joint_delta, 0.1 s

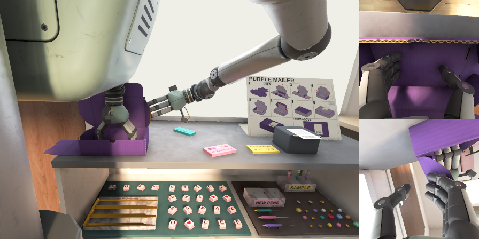R joints 71 48 -96 84 -22 41 -29, 584 -82 849, 3 92 -38, -98 10 16, 31, tips 0 -27 145, 23 25 146, 0 22 145, -23 19 145. L joints 90 12 -115 91 -64 0 78, 497 29 740, 0 -1 -100, 2 100 -1, 84, tips 0 52 145, 23 -44 146, 0 -49 147, -23 -50 147. Torso joints 671. Base. Camera -163 -166 1029, 96 -4 -28, -4 -100 4

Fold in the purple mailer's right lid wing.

R512463487464485538479507t500500500i500501500m500508503r500512502 L496488495492496497506502t500499500i500490500m500497500r500498500 B500500500
